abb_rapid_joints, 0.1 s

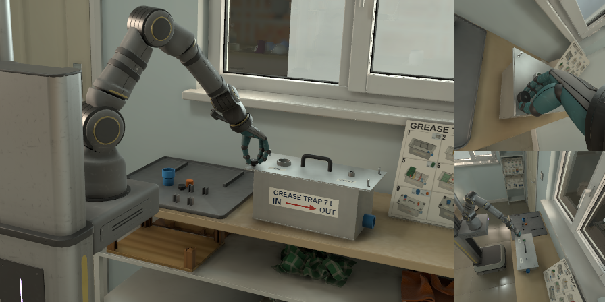R joints 30 26 5 110 -50 13 60, 497 -220 171, 0 1 -100, 77 -64 -1, 20, tips 11 24 104, 18 57 105, 3 55 104. Torso joints 576. Base. Camera -1105 -835 692, 88 38 -28, 41 -91 3
MoveAbsJ [30.0,25.8,5.4,110.0,-50.2,13.2,59.9], vmax, fine, tool0;
g_MoveTo 19.5;
Set_thumb [11.4,23.8,104.0];
Set_index [18.4,56.8,105.3];
Set_middle [3.3,55.1,104.5];
Set_torso [576.2];
Set_base [0.0,0.0,0.0];

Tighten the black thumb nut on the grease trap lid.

MoveAbsJ [12.7,29.6,-6.9,104.1,-51.2,30.7,89.9], vmax, fine, tool0;
g_MoveTo 5.2;
Set_thumb [16.2,33.4,102.0];
Set_index [17.4,49.2,103.3];
Set_middle [3.4,53.3,104.1];
Set_base [0.1,0.0,0.0];
